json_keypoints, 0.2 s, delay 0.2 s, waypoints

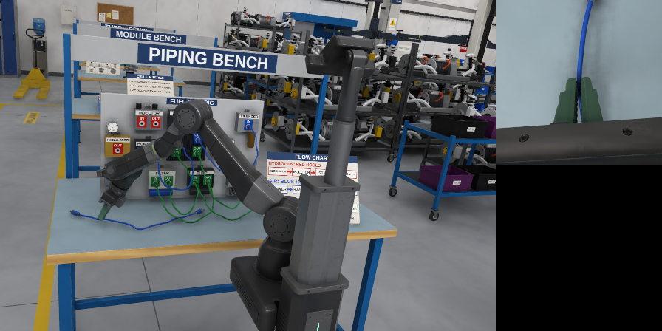R 529 528 32, 17 41 -90, 87 -49 -6, 4. Base. Camera -1044 588 753, 89 -35 -30, -34 -94 11
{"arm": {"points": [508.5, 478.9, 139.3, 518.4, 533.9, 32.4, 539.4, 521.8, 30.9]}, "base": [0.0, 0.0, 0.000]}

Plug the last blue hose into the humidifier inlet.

{"arm": {"points": [506.2, 471.9, 127.6, 517.7, 528.0, 21.7, 536.5, 520.3, 21.6]}, "base": [-0.5, 0.2, 0.001]}
